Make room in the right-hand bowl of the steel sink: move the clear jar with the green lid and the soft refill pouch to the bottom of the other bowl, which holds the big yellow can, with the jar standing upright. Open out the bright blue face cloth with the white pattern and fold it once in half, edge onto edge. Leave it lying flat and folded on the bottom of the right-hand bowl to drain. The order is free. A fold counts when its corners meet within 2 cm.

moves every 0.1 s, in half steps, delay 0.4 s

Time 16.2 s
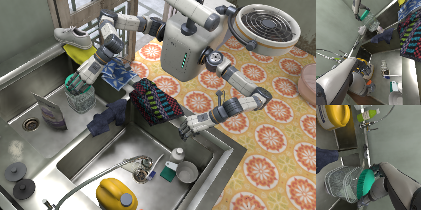C554 R448706417440579512481501402092t515493625i522599625m504601625r487593621l473593608e465683497 L561726381489598486599511504034t515478625i521429625m504429625r488428622l473426610e639707421

R542502426498464499500
R541508424498468499500
R539520423500472500500
R536532426499476502500
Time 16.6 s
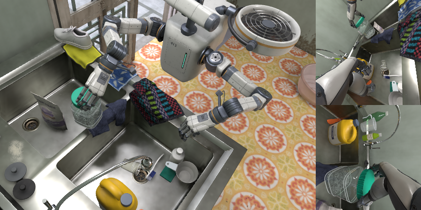C554 R457705400439579496508501400092t515493625i522599625m504601625r487593621l473593608e471684487 L560726381489598486599511504034t515478625i521429625m504429625r488428622l473426610e639707421

R532546431499480502500
R525560445500486500500
R515576465498490499500
R507588481
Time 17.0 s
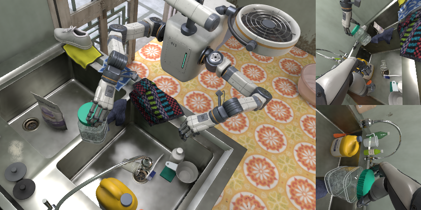C554 R466709382442579482531501405092t515493625i522599625m504601625r487593621l473593608e482688476 L561726381489598486599511504034t515478625i521429625m504429625r488428622l473426610e639707421

R502594494499498502500e480544508
R503600499e481544510
R499602502 Le502496501
R500596500t500532503r501494501
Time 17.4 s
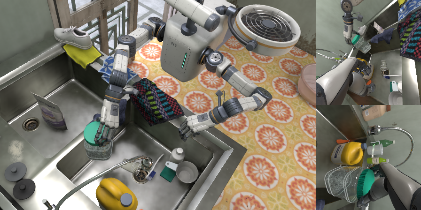C554 R471724372444579476540500408092t515493625i522599625m504601625r487593621l473593608e487697470 L561726381489598486599511504034t515478625i521429625m504429625r488428622l473426610e639707421

R499596502
R502588501
R500572500t498532503r501496500
R500558500
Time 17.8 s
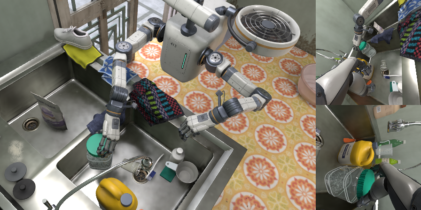C554 R471746371444579475540500409092t515493625i522599625m504601625r487593621l473593608e484707471 L560726381489598486599511504034t515478625i521429625m504429625r488428622l473426610e639707421

R502548501
R502536501
R500524500
R500514500
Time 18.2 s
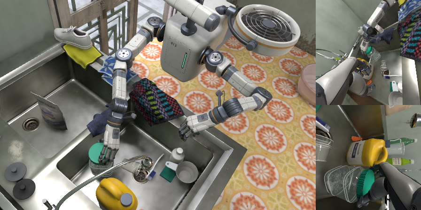C554 R471764372444579475540500408092t516493625i522599625m504601625r488593622l473593608e487716471 L561726381489598486599511504034t515478625i521429625m504429625r488428622l473426610e639707421

hold
hold
hold
hold
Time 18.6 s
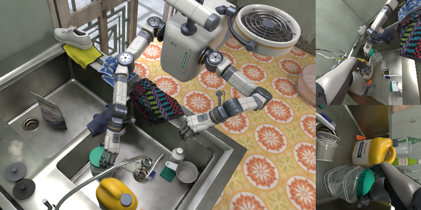C554 R471771372444579475540500408092t516493625i522599625m504601625r488593622l473593608e488719470 L561726381489598486599511504034t515478625i521429625m504429625r488428622l473426610e639707421

R500498500
R500502500
R500506500
R500508500t497532503
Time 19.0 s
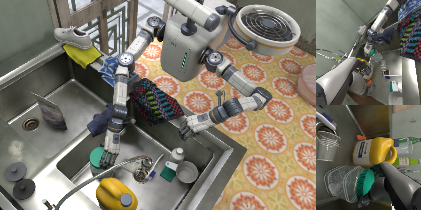C554 R471772372444579475540500408092t516493625i522599625m504601625r488593622l473593608e488720470 L561726381489598486599511504034t515478625i521429625m504429625r488428622l473426610e639707421

R500508500
R500510500
R500498500
hold
hold
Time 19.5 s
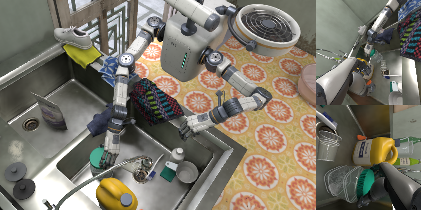C554 R471773372444579475540500408092t515493624i522599625m504601625r488593622l473593608e489720470 L561726381489598486599511504034t515478625i521429625m504429625r488428622l473426610e639707421

hold
hold
Rt501532503i497479501
R500500500t500525503i498483501m501488500
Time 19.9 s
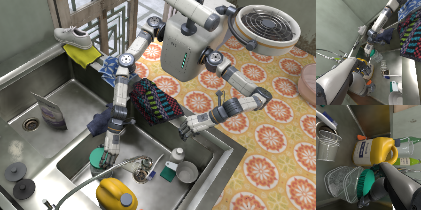C554 R471773372444579475540500408093t514493624i521599625m504601625r488593622l473593608e489720470 L561726381489598486599511504034t515478625i521429625m504429625r488428622l473426610e639707421

Rt500509502i499494501m500495500r500499500
Rt499499500i500501500m500501500r500501500l500501500
Rt499498499i500502500m500503500r500504500l500503499
Rt499497499i500501501m500505500r500506500l500504498
Rt500490495i500513495m500511496r500519497l500514493
Rt501488493m500508496r500515497l499516490
Rt501494496i500508496r500511497
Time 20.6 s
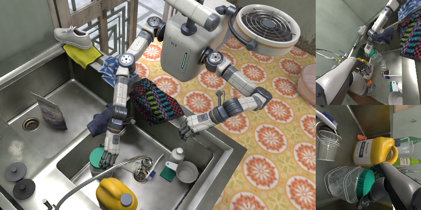C554 R471773372444579475540500408096t514489623i521601625m504603625r488594622l472594607e489720470 L561726381489598486599511504034t515478625i521429625m504429625r488428622l473426610e639707421

Rt502500500
Rt500503502i500499500l499504497
hold
Rt500501500
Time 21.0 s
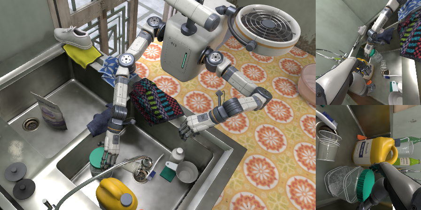C554 R471773371444579475540500408096t515479618i522613620m504613622r488611619l472607600e489720470 L561726381489598486599511504034t515478625i521429625m504429625r488428622l473426610e639707421

hold
R502498501t500503502i500498502m500496503r500494503l500494504
R506490502t500510505i500491505m500489504r500487503l500487507
R509476503t500511504i500489505m500488503r500487502l500489506
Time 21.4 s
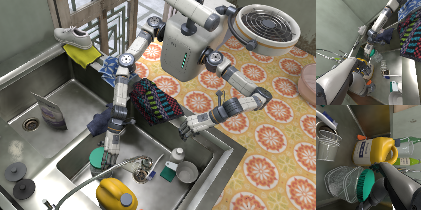C554 R471773372444579475540500408096t515482620i522612620m504613622r488613618l472609599e489720470 L561726381489598486599511504034t515478625i521429625m504429625r488428622l473426610e639707421

R516456508t500512503i499487503m500489501r500489501
R524436511t500508501i500490501m500488500r500487500l500499500
R521424518500502500500t500503500i500489500m500488500l500493503
R514418526500506500500t500510500i500491500m500495500r500495500
R503414533500508500500t500504500i500497500m500496500r500498500
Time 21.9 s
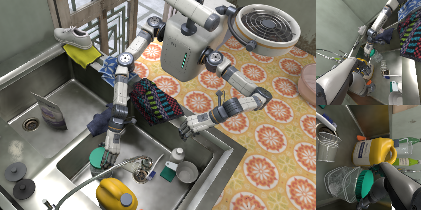C554 R473769372444579475540500409095t515492624i521602625m504601625r488600621l472597606e486718472 L561726381489598486599511504034t515478625i521429625m504429625r488428622l473426610e639707421

R494410538501510498500t500504500i500498500e468446524 Le502500501
R484414543500514496500t500503500
R474424546498516493500m500499500
R460442551497518486500t500503500m500498500
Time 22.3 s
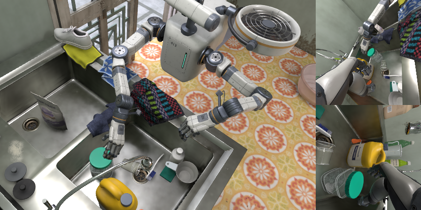C554 R477753377443579477538500407072t515502625i521589626m504590625r488589621l472591609e478709476 L561726381489598486599511504034t515478625i521429625m504429625r488428622l473426610e639707421

R444456554494520481500m500499500
R435468555494522476500t500504500i500498500m500499500
R430472557493524474500t499500500i500499500m500501500
R427478558493524474500t500499500e464494563
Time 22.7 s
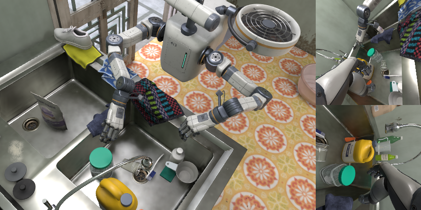C554 R472735387444581481528497404068t515505625i521588626m504588625r488588621l472590609e470700484 L561726381489598486599511504034t515478625i521429625m504429625r488428622l473426610e639707421

R424482555493524474500i500501500
R421488552494524476500
R415500552498524478500
R409510549499524480500
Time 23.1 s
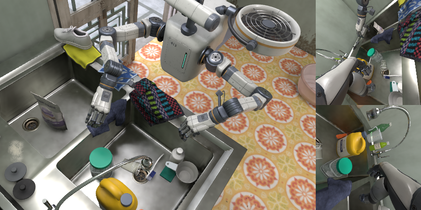C554 R458728400457589485510488401065t515507625i521587626m504587625r488588621l472590609e461700497 L561726381489598486599511504034t515478625i521429625m504429625r488428622l473426610e639707421

R408512547499524480500
R406516546501526481500
R407516544501526481500
R409516545500524483500
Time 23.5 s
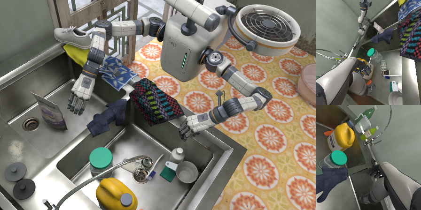C554 R441727411470595488490485402066t515506625i521587626m504588625r488588621l472590609e457701506 L561726381489598486599511504034t515478625i521429625m504429625r488428622l473426610e639707421

R407518549502522484500
R414520547500516487500
R421520545499512491500
R443516539500508496500
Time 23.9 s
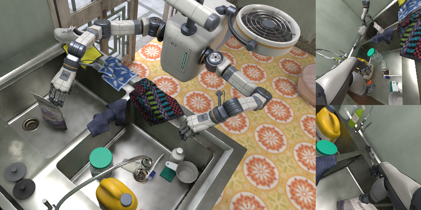C554 R421730421483598492469487406066t515506625i521587626m504588625r488588621l472590609e456703509 L561726381489598486599511504034t515478625i521429625m504429625r488428622l473426610e639707421

R464512527
R480508514
hold
hold
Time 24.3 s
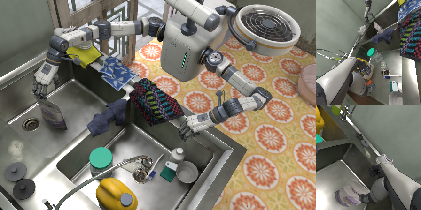C554 R403734431492599494458491410066t515506625i521587626m504588625r488588621l472590609e456703508 L561726381489598486599511504034t515478625i521429625m504429625r488428622l473426610e639707421

hold
R498508499
R497520497502500501500
R496538494
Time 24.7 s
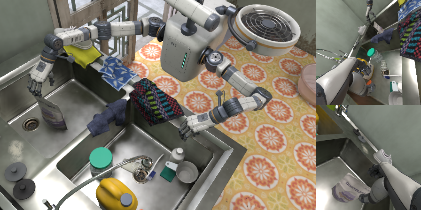C554 R400736434492599494457491410066t515506625i521587626m504588625r488588621l472590609e456704507 L561726381489598486599511504034t515478625i521429625m504429625r488428622l473426610e639707421

R495552492e501516492
R494558493
R495558496
R499558497
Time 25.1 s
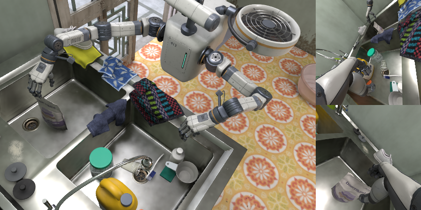C554 R399738433491599495457491410066t515506625i521587626m504588625r488588621l472590609e457705506 L561726381489598486599511504034t515478625i521429625m504429625r488428622l473426610e639707421

R499556497
R499556497
R499552497
R498538499
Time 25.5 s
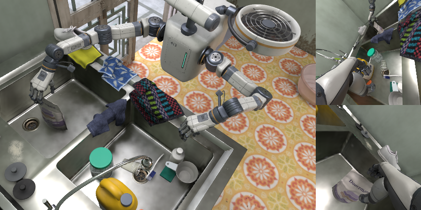C554 R398751432491599495457492410066t515506625i521587626m504588625r488588621l472590609e457710505 L561726381489598486599511504034t515478625i521429625m504429625r488428622l473426610e639707421

R498524499
R500512500
hold
hold
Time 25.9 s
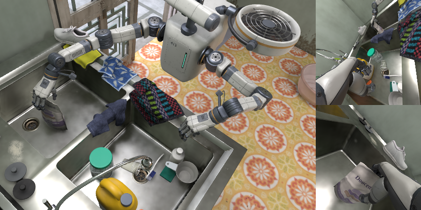C554 R398762432491599495457492410066t515506625i521587626m504588625r488588621l472590609e458715503 L561726381489598486599511504034t515478625i521429625m504429625r488428622l473426610e639707421

R500500500t500504500i500497500m500495500r500495500l500496500
hold
Ri500496500m500495500r500495500l500496500
Rt500504500i500496500m500495500r500495500l500496500
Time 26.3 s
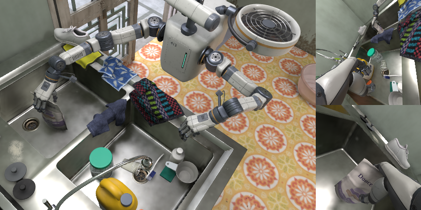C554 R398765432491599495457491410066t515506625i521587626m504588625r488588621l472590609e459716503 L561726381489598486599511504034t515478625i521429625m504429625r488428622l473426610e639707421

Ri500496500m500495500r500495500l500495500
Rt500503500i500496500m500495500r500495500
Rt500504500i500495500m500495500r500495500l500496500
Rt500504500i500495500m500495500r500495500l500496500
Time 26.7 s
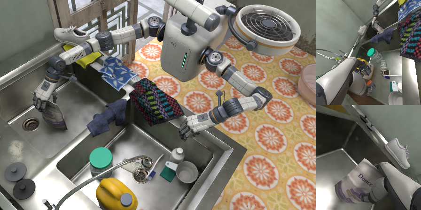C554 R398765432491599495457491410057t515511625i521583626m504581625r488582621l472584609e459716503 L561726381489598486599511504034t515478625i521429625m504429625r488428622l473426610e639707421

Rt500504500i500494500m500495500r500495500l500496500
Rt500504500i500494500m500495500r500495500l500496500
Rt499505500i500494500m500495500r500495500l500496500
Rt499505500i500494500m500495500r500495500l500495500
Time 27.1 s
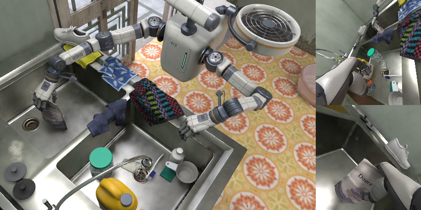C554 R398765432491599495457491410046t515515625i521577626m504575625r488575621l472578609e459716503 L561726381489598486599511504034t515478625i521429625m504429625r488428622l473426610e639707421

Rt500506500i500493500m500495500r500495500l500495500
Rt500506500i500493500m500495500r500495500l500495500
Rt500506500i500493500m500495500r500495500l500495500
Rt500507499i500493499m500495500r500495500l501494500
